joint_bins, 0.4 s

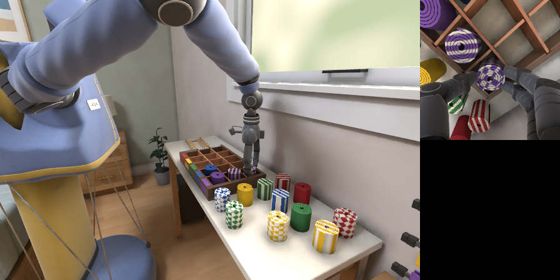R joints 113 36 -122 104 -69 13 95, 770 -218 77, 0 0 -100, 49 87 0, 43, tips 0 -33 176, 15 33 178, -15 33 178. Torso joints 587. Base. Camera 530 -929 434, 11 94 -31, 99 -12 -3

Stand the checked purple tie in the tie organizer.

128 128 128 128 128 128 128 76 128 118 130 128 137 130 128 136 129 128 128 128 128
